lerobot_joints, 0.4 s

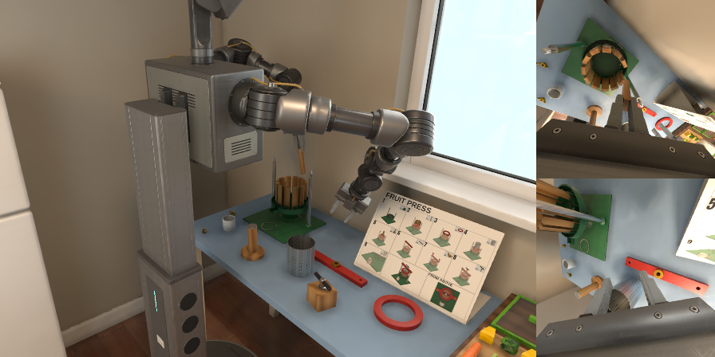R joints 82 50 -123 106 -29 4 -63, 441 -243 963, 0 50 -87, 38 -80 -46, 49. L joints 100 14 -117 89 -53 14 10, 559 72 1099, -1 -22 -97, 39 -90 21, 11. Torso joints 925. Base. Camera -642 -1034 1667, 62 67 -40, 74 -68 1
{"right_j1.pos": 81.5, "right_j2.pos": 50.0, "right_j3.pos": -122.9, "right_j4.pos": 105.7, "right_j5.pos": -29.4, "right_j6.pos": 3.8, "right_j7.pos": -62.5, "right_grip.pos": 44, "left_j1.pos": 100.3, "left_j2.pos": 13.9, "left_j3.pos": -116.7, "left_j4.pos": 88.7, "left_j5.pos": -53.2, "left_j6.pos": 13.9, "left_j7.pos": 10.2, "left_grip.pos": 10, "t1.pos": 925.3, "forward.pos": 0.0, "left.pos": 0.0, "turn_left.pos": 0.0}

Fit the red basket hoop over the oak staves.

{"right_j1.pos": 76.6, "right_j2.pos": 55.1, "right_j3.pos": -123.3, "right_j4.pos": 99.2, "right_j5.pos": -35.9, "right_j6.pos": -1.6, "right_j7.pos": -49.7, "right_grip.pos": 44, "left_j1.pos": 100.3, "left_j2.pos": 0.4, "left_j3.pos": -120.3, "left_j4.pos": 76.5, "left_j5.pos": -62.4, "left_j6.pos": 17.0, "left_j7.pos": 15.6, "left_grip.pos": 0, "t1.pos": 925.2, "forward.pos": 0.0, "left.pos": 0.0, "turn_left.pos": 0.0}
